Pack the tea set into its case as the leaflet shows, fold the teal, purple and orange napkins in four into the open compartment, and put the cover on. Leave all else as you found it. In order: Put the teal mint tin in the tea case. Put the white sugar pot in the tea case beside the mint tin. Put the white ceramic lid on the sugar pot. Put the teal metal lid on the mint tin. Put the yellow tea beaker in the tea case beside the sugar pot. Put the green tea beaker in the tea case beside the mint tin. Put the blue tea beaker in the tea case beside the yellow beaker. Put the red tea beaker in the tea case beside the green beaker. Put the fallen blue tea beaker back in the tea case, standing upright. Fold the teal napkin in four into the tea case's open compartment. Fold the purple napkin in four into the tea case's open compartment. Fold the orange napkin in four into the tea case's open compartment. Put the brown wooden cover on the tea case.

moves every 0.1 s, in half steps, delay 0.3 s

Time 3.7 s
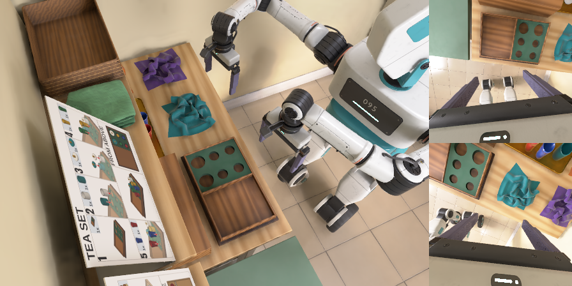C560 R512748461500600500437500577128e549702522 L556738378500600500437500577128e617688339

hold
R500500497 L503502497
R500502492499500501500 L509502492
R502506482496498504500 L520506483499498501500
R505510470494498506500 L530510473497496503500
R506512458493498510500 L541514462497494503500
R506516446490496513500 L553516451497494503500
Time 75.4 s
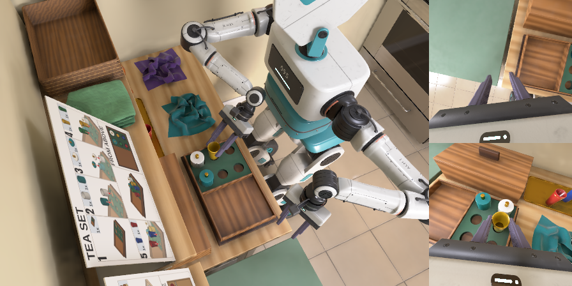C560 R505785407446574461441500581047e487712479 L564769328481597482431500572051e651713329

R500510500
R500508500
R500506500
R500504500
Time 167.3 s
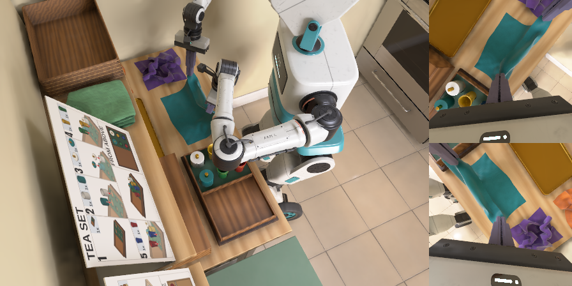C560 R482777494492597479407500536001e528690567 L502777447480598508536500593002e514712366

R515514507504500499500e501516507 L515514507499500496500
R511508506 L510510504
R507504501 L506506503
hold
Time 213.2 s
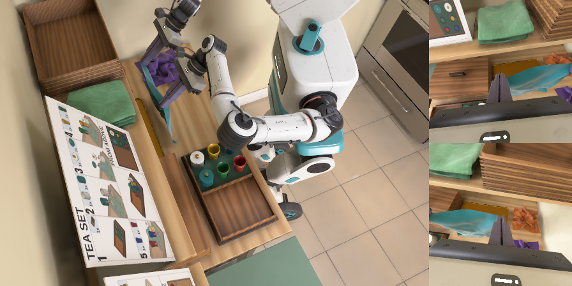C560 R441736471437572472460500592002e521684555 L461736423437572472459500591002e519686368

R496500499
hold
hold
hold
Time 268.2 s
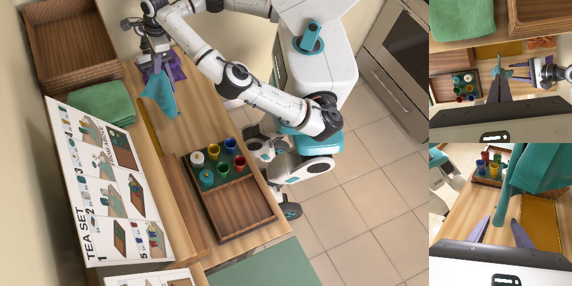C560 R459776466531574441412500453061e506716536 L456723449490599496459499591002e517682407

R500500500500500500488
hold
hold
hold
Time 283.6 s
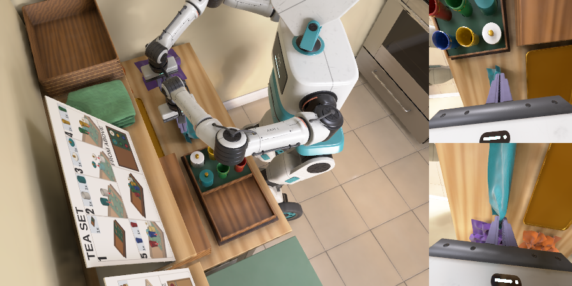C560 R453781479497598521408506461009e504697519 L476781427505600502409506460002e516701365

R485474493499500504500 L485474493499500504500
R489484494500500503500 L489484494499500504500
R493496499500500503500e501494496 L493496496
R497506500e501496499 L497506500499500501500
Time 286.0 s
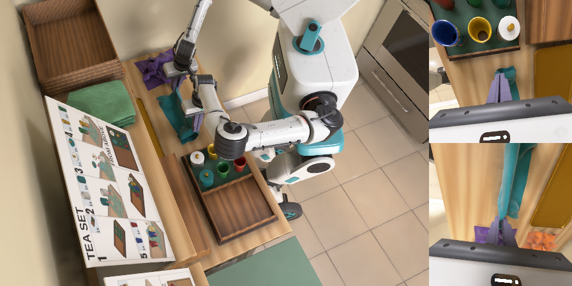C560 R465790485477597513411485457010e509691537 L489789433486599494409485461002e515697368

R523520512499498504500e504516521 L523522512497500506500
R521522510499498504500e504526527 L521522510497500506500
R521520510497500506500e505524526 L521520510497500506500
R521520510497500506500e505514520 L523520509497500506500
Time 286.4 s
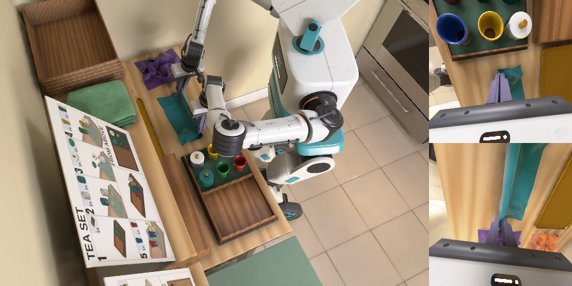C560 R470794487473596511412480457010e510692541 L493794435482598493410481461002e514698371

R523520509499498504500 L523520509499500504500
R523520509499498504500 L520518509499500504500
R520518509499500504500 L518516507499500504500
R514514506497500503500e505520520 L514514506499500504500
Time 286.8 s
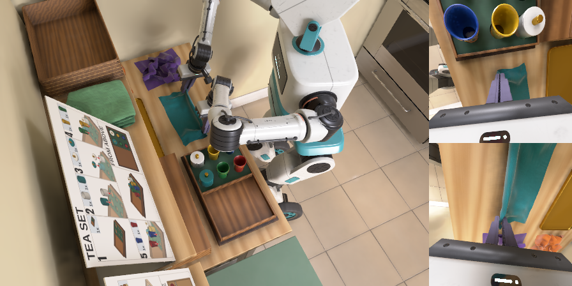C560 R475799489469595509413476456010e511697546 L498799437478597490411476461002e513700375

R508508503e504524516 L510510504
R504506504499500501500e504518513 L506506503499500501500
R503502503e503510509
hold
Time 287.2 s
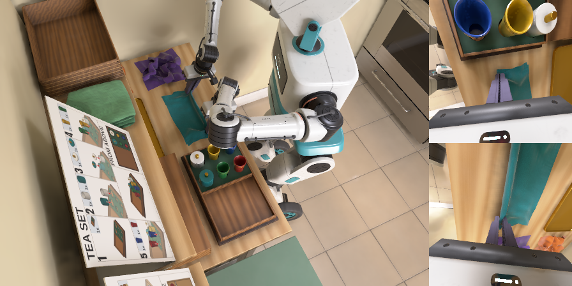C560 R479802490467594507414473456010e512700549 L502802438475596490412473462002e512702379

R500500500
hold
R500500500500500500516 L501500501500500500520
hold
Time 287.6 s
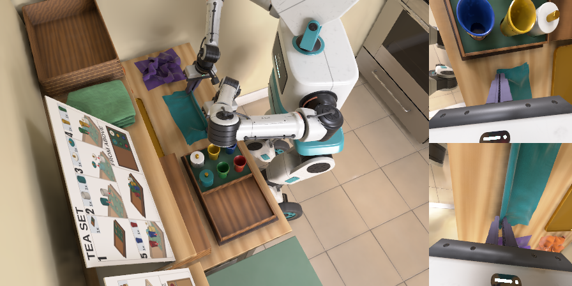C560 R479802491466594507414472456010e513702551 L502802439475596489412473462002e511702380

L500500500
hold
hold
hold
hold
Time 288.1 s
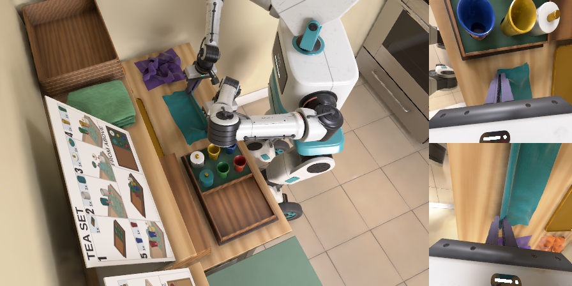C560 R479803491466594507414472456010e513702551 L502802439475596489412473462016e511702380

hold
L501498501
R504498501 L504498501501500499500
R508496503501500499500 L506496503
R510492504503500497503 L510492504501500496503
R511486506503502494500 L513486504501500493500
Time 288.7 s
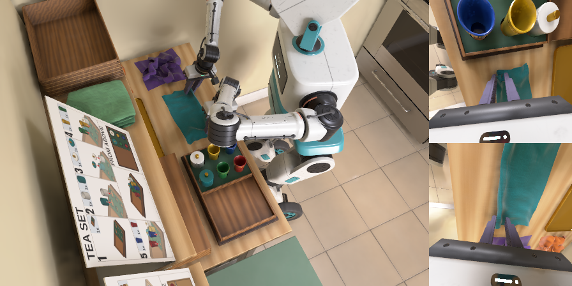C560 R479802491466594507414472456026e513702551 L502802439475596489412473462022e511702380

R510478507503502492500 L513478504503500492505
R510470504504502490500 L510470504504500490500
R506466503504504490500 L507466501504502490500
R501466501503510489500 L501466499504508490500
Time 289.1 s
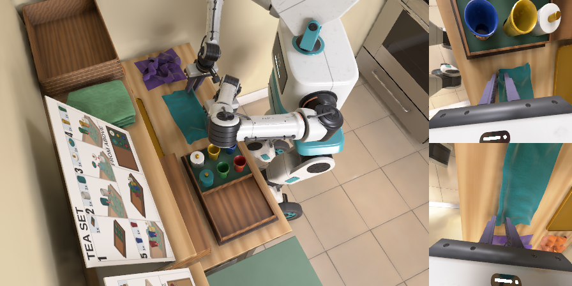C560 R482800492469595509413476457029e513701551 L505800440479597491411477461027e512702379

R494470500500516489500 L496470499503514489500
R489478497496522490500 L490478498502520490500
R487486496494526491503 L487486496501524493504
R484492496493530493500 L484490496501528493500
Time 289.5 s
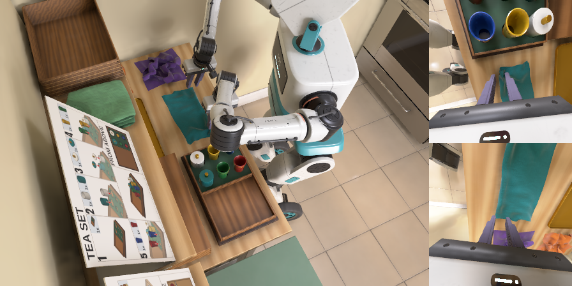C560 R482793493477597512409484461029e514697551 L506793440486599495408485464027e513699374

R482494493492532494504 L483494494500532494505e504498490
R482496493492534494500e496500493 L483496494500534494500e504498490
R482494493492534494500 L482494493500534494506
R480494491492534494500 L482494496500532494500
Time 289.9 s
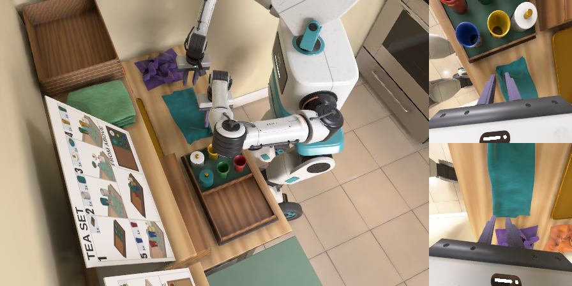C560 R479790492486598511402488481033e513697550 L503790439491600498402491483027e514698370

R482496493492532494500 L483496494500532494500
R482494493492532494500 L483496494500534494500
R480494491492534494503 L483494494500534494500
R480498491492534494500 L482496496500534494500
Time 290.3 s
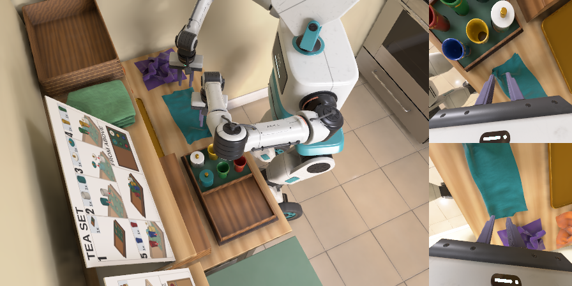C560 R475789490493599508401493507033e512697549 L499789438495600500400495508033e515698368

R480500491493534496500 L483500494499534496503
R479502490496534499500e496500490 L483502494499534499500
R480502488497534500500e493498484 L483504494500534500500
R480504488497534500500e492502483 L483506494501534499500
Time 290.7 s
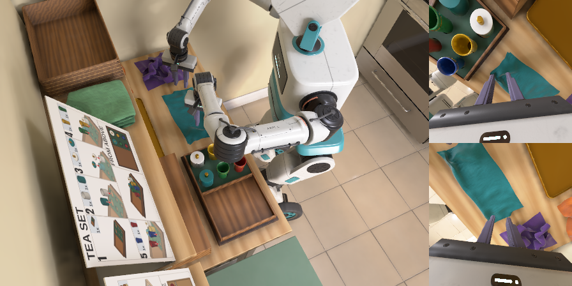C560 R471788488499600502406498533033e511699547 L495788437499600500406499533033e515700367

R480508488500534500500e490504479 L483506494500534500500
R479510490500534500500e490504479 L483508494500536500500
R479508490500536500503 L483508494500536500500
R480506488500536500500 L483508494500534500500
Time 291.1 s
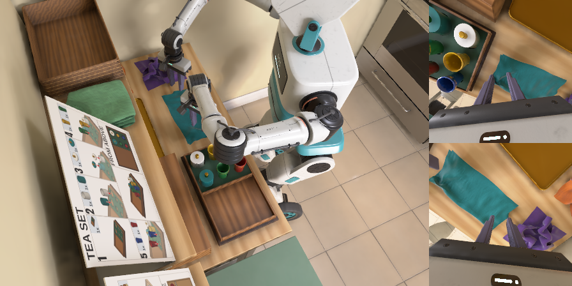C560 R467789486500600500417500556036e510700544 L491789435501600500417500556036e515702367

R479506487500534500500 L483508494500534500500
R480508488499534501500 L484506496500534500500
R482508490500532503500 L484506496499534501500
R483506491501528501500 L487506496499530501500
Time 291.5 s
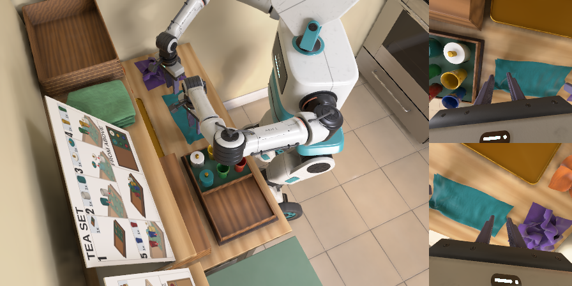C560 R462790483501600501435500576036e507701539 L488790434501600500435500576036e515704367

R485504493500522500500 L489506494500522500500
R490504496500516500500 L492504497500514500500
R494502497500510500500 L496502499501510501500
hold
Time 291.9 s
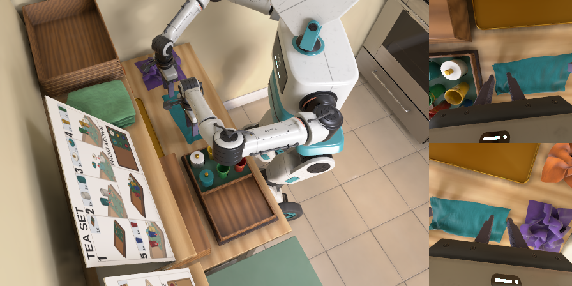C560 R458792481500600501454499589039e506703535 L485792433501600499454501589036e514705367

hold
hold
hold
R500504500 L499504501
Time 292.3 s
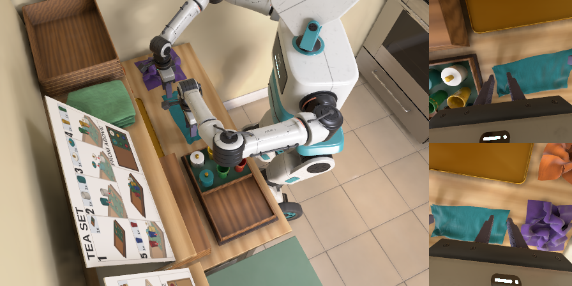C560 R457792481500600501460499592039e505704534 L484792433500600500460500592036e514706367

R500508500500500500497 L497508500
R497516500 L496516501499502499500
R496522499 L494520500
R496526499499500501496e497508494 L493524501500502500500
R497526500 L493526501501504501497
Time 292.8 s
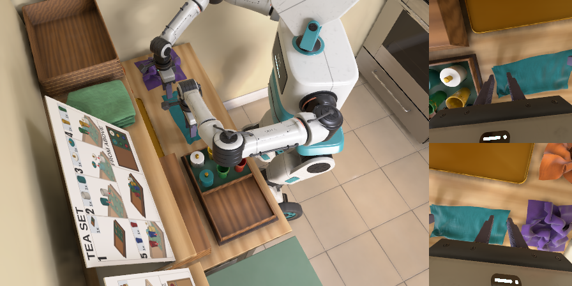C560 R457793481500600501460500592039e505704534 L483793433500600500460500592036e514706367

R497526500 L493528501
R496528499 L493528501500502500500
R496526499 L493526501500502500500
R497524500 L493524501500504500500
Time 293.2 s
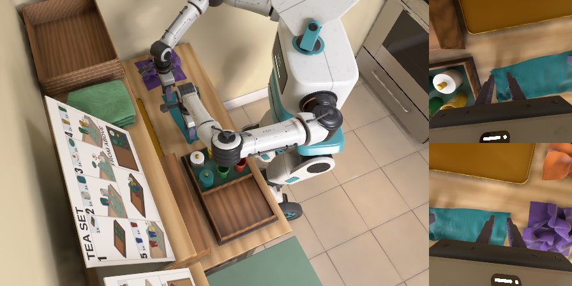C560 R456799480500600500460500592035e505706533 L482799433500600500462500593036e514709368

R497516500 L494518500
R499510499 L497510500
R500504500500498500497
R500502500500498500496
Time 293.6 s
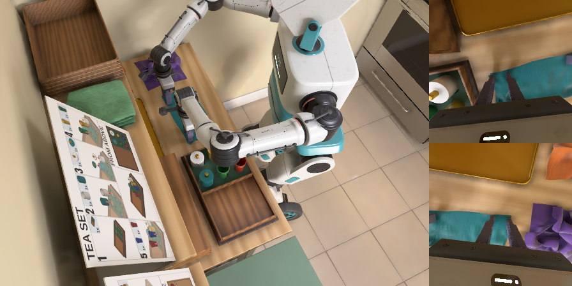C560 R456804480500600500460500592035e504710531 L481804433501600500464500593033e513713370

R500500500500500500509
hold
hold
hold
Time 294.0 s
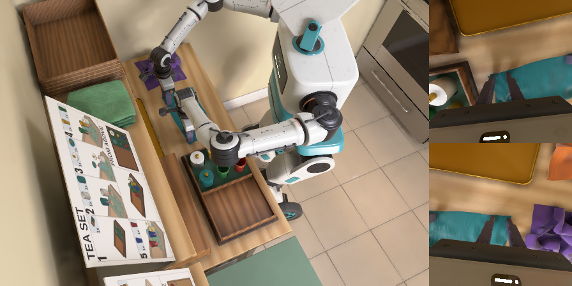C560 R455805480500600500459500591030e504711531 L480805433501600500464500593033e513714370

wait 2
R500502500 L500502500
R500506500
R500508500 L500504500
R500510500
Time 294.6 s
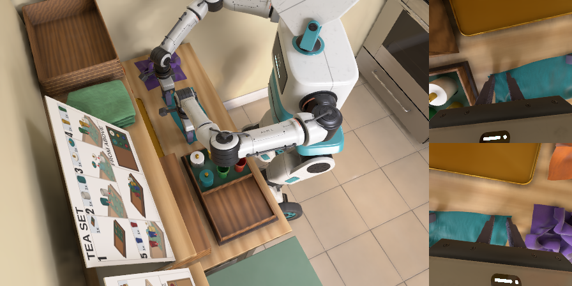C560 R455805480500600500459500591034e504711531 L480805433500600500464500593033e513714370

L499504501
L499504501
L500504500
L500506500
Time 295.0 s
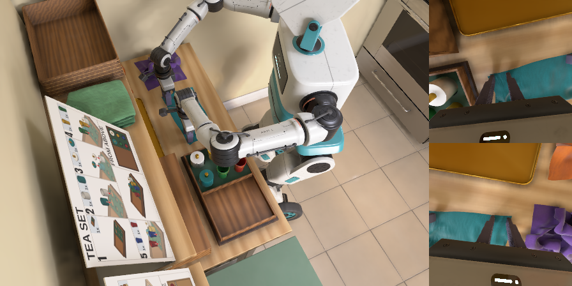C560 R455806480500600500459500591033e504711531 L480806433500600500464500593033e513714370

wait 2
R500508500500500500496 L500506500500500500497
L499506501
R500508497500500500492 L499506501500500500504
R501510496 L499506504
R503510497500500500497 L499506504500500500505
R503508497
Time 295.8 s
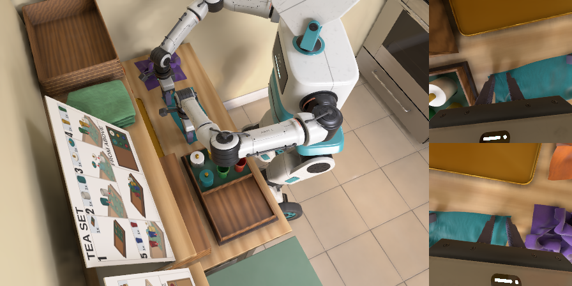C560 R455806480500600500459500591030e504711531 L480806433500600500464500593033e513714371

R503508497500500500497 L500506503499500499507
R503510497 L499506504
R503510497500500500496 L499506504500500500506
R504510496
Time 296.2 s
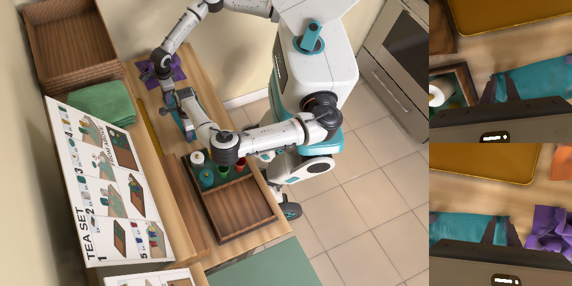C560 R456806479500600500459500591023e504711530 L480806434500600500464500593023e513714371

R504510496500500500496 L499506501501500499506
hold
R503508497500500497497 L500506503500500500506
L499506504
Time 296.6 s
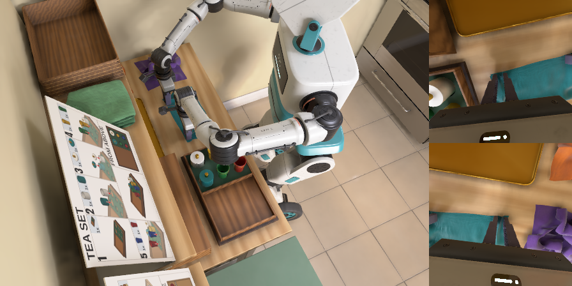C560 R456806479499600500460500591017e504711530 L480806435500600499464500593017e512714372

R503508497500500500497 L500506503500500500506
R503510494 L500506503
R503508497500500500497 L499506501499500499505
R503508497 L499506504
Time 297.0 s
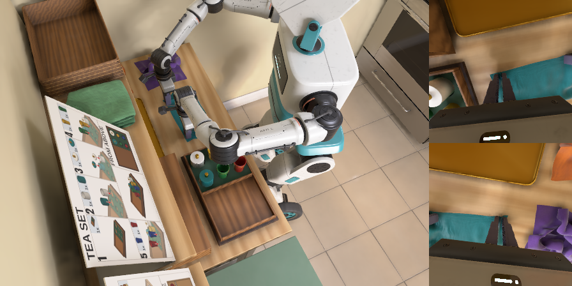C560 R456806478500600500460500591011e504711529 L480806435500600500464500593011e512714373

R501508499 L500506503500500500490
R503508497 L500506503
hold
hold
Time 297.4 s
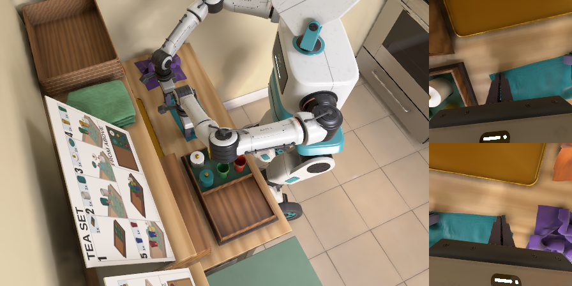C560 R456806477500600500460500591002e504711529 L479806436500600499464501593004e512714374

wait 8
R503506500 L500502500
R504502499 L501498501501498499500
R506494500 L503490503501496499500
R508484503 L506482503500496500500
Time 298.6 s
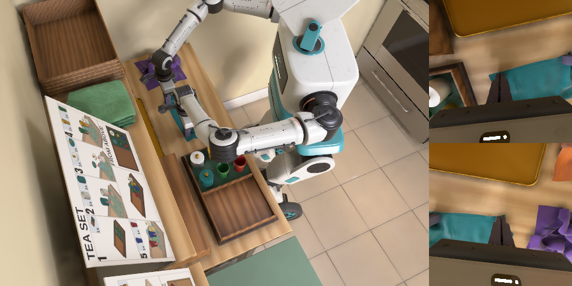C560 R457806477500600500460500591002e504711529 L479806436500600500464500593002e512714374

R510474507 L508474503500494500500
R513470507499500499500 L511470503
R515468507 L511466503500496500500
R518466507 L514468506
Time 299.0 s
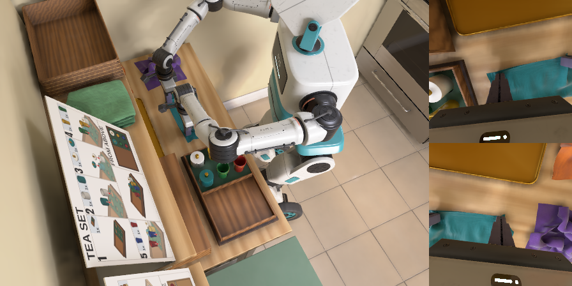C560 R458803477500600500460500591002e504710530 L480803437500600500462500593002e512713373

R520468509 L517470506
R521470510 L518470507
R523474512500500500500 L520472509
R524474513 L520474509499500501500
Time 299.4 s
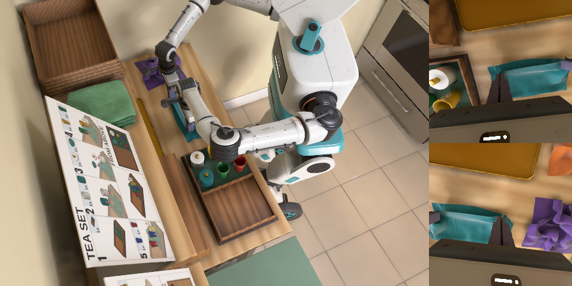C560 R461796479500600499460501591002e505706535 L483796438500600500460500592002e513709372

R527476513499500501500e514476526 L524476510
R528478512 L525478512499500501500
R530480513500500503500 L524478510497500503500
R527480513500500503500 L525480509
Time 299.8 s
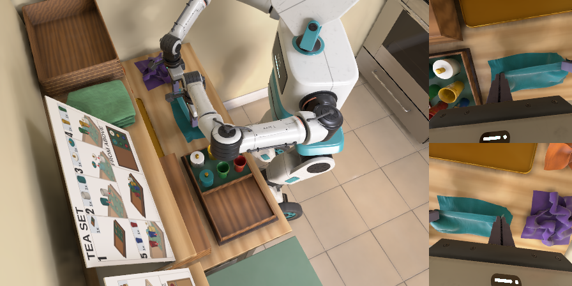C560 R467790481499600499460500591002e508702540 L487790440499600500460500592002e513706371

R527480513499500501500 L527480510499500501500
R530480513499500501500 L528482512500500503500
R531484514500500503500 L528484512499500504500
R531488514500500503500 L528488512
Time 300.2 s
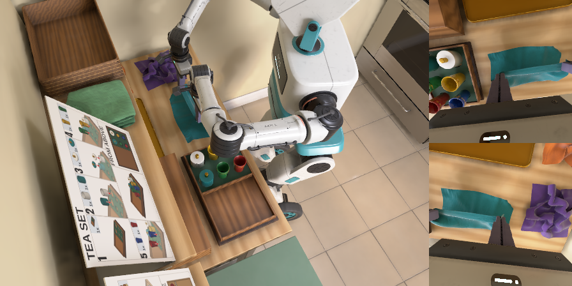C560 R473786484497600498460500592002e511697546 L493785442497600499460500592002e513702372

R532492516499500501500 L530492513499500501500
R532494516499500501500 L532494513499500501500
R532494516500500503500e520490526 L532494513497500503500
R532494516500500503500e520488523 L532494513
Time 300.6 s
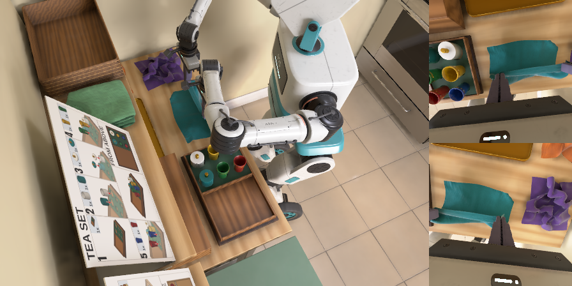C560 R479782487495600497460500592002e515695553 L499782445495600498460500592002e513699373

R534496514499500501500 L532496513499500501500
R532496516499500501500 L530496513499500501500
R528496514 L525496512499500501500
R523498512500500503500 L521496507499498501500
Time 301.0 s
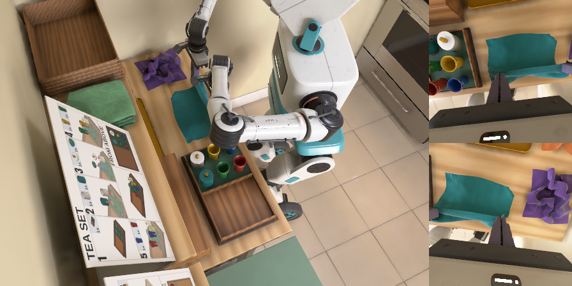C560 R487781490492600496460500592002e520693559 L506780448493600497460500592002e513697376

R514498506 L516498504
R507498504 L508500503e501490507
R503500503 L504500501500500500500e501492504
hold
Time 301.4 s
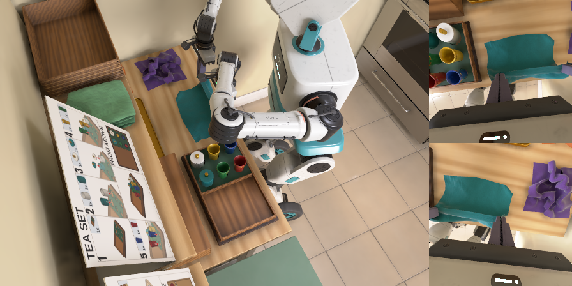C560 R492780493491599495460500592002e524693564 L511780450491600496460500591002e513696379

hold
hold
hold
R497500500 L499500499
R496500499 L496500496
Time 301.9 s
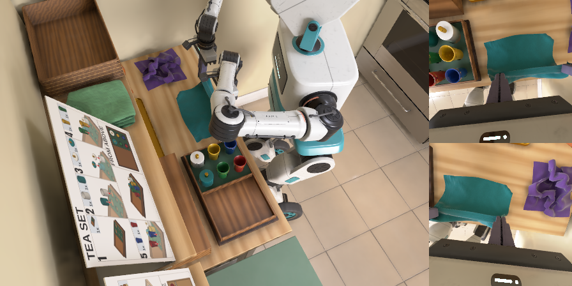C560 R493780493491599495460500592002e525694564 L512780451491600496460500591002e513695380

R492500497501500499500 L492502494
R486500494 L486502491500500497500
R480502491501498496500 L482502490
R479502490 L479502487500500497500
R477502488503500497500 L478504486500500497500
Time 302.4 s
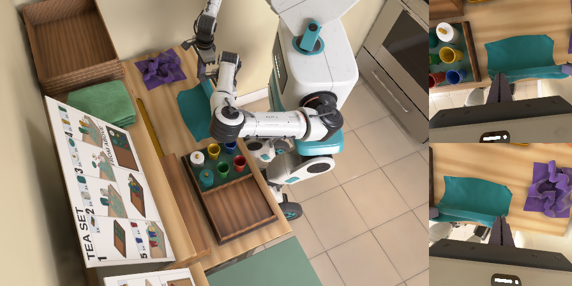C560 R492780493491600496460500592002e524694564 L511780450491600496460500592002e513695380

R476502490503500497500 L476504487501498496500
R476504490503500497500 L476506487
R477508491 L477508488501500499500
R477512491501500499500e486500480 L480512488501500499500
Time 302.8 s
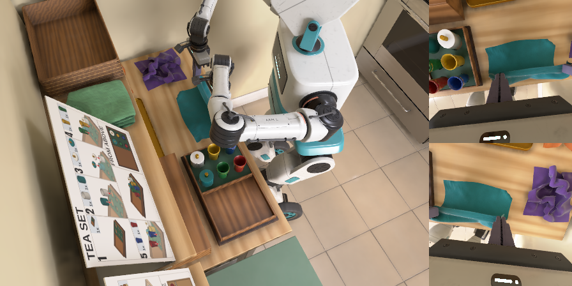C560 R487780490494600497459500591002e520694560 L506780447494600497460500592002e513697376

R477514491501500499500 L480514488500500497500
R477514491503500497500 L479516490500500497500
R479516493 L480518488
R482518493501500499500 L480518488501500499500
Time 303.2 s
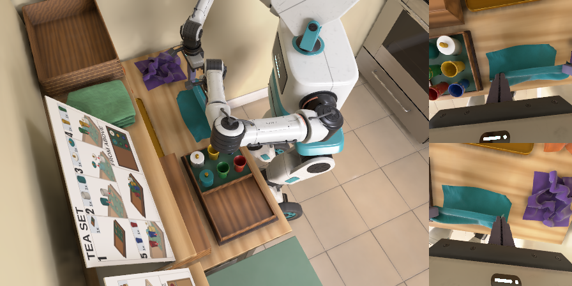C560 R482782488496600498459500591002e517694555 L501782445496600498460500592002e513699373

R482520493501500499500 L482518490
R482520493501500499500 L483520491500498497500
R483522494 L483522491
R484522496501500499500 L485522493
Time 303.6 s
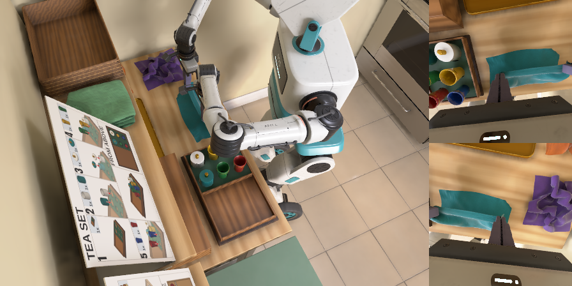C560 R478786486498600499459500591002e513696550 L497786443498600499460500592002e513702372

R486524497 L487524493500500500500
R487526496 L487526493
R487526496 L487526493
R487526496 L489526494499500499500
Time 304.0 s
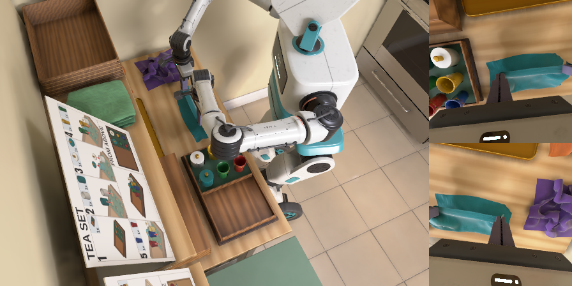C560 R475791484500600500459500591002e511699547 L493791441499600500459500591002e513705371

R490526498 L492526494
R492528500501500499500e494508489 L493526496500500500500
R493526499 L494526497
R493522499 L494522497
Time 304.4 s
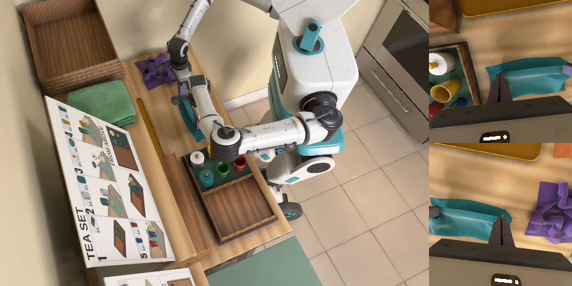C560 R472796483500600500459500591002e509703544 L491796440500600499460501591002e513708371

R496518501 L496518499
R496512501 L497512500
R499508501 L499508499
R499504501
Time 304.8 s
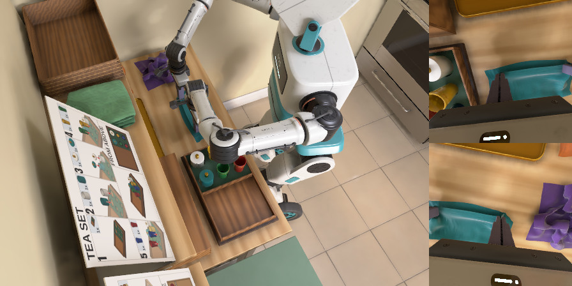C560 R471801482501600500459500591002e508705541 L490801439500600500460500591002e513711371

hold
hold
hold
R500502500 L500502500
R500504500 L500506500
